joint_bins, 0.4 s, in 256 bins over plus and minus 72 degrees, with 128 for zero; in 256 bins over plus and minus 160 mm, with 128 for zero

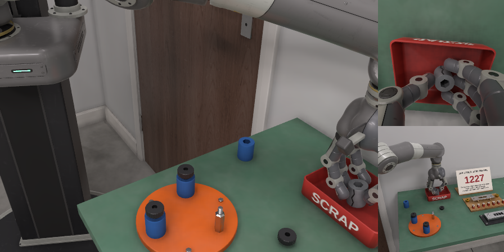R joints -51 76 36 36 -60 86 -160, 416 690 848, -2 5 -100, -89 -45 -1, 28, tips 0 -21 175, 30 13 176, 0 30 179, -30 12 176. Torso joints 744. Base. Camera 881 323 1315, -82 11 -56, 13 99 1

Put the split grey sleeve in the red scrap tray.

128 128 128 128 128 128 128 23 128 128 128 128 128 128 128 128 128 128 128 128 128 128 128 128
